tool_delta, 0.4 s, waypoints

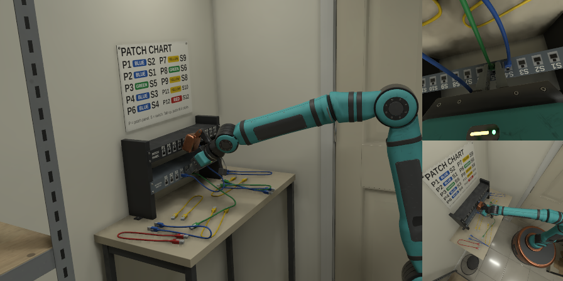R -107 483 1556, -66 64 41, -52 0 -85, 13. Camera 599, -1 23 97, 100 6 0

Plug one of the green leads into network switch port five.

R500501497500501500510
